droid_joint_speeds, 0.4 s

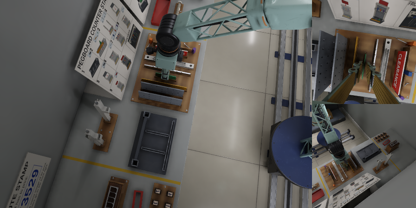R joints 3 61 67 0 52 -4, 1020 -58 51, 0 0 -100, 1 -100 0, 16. Torso joints 147. Camera 958 441 1096, 7 -31 -95, -98 -22 0

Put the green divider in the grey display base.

[0.00, 0.02, -0.02, 0.00, 0.01, 0.00, 0.91, 0.000]
